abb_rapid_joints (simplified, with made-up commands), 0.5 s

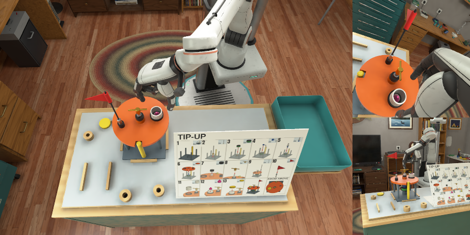R joints 38 17 72 -67 100 57, 476 -479 236, 7 -4 -100, -53 -85 0, 58, tips 22 11 177, 22 118 178, 9 62 105, -14 57 94, -31 56 84. Torso joints 386. Camera 920 -484 892, -48 9 -87, 20 98 -1
MoveAbsJ [38.3,17.4,71.6,-66.7,99.6,56.7], v10, fine, tool0;
g_MoveTo 57.9;
Set_thumb [21.6,10.7,177.0];
Set_index [21.9,118.0,178.2];
Set_middle [9.2,61.7,105.0];
Set_ring [-13.8,56.8,93.5];
Set_little [-30.6,55.8,84.2];
Set_torso [386.0];

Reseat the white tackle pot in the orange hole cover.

MoveAbsJ [38.2,14.5,76.5,-65.3,94.8,63.7], v40, fine, tool0;
g_MoveTo 34.5;
Set_thumb [21.5,26.0,176.0];
Set_index [21.9,98.4,177.3];
Set_middle [9.1,61.9,104.7];
Set_ring [-13.8,56.9,92.5];
Set_little [-29.6,55.8,83.2];
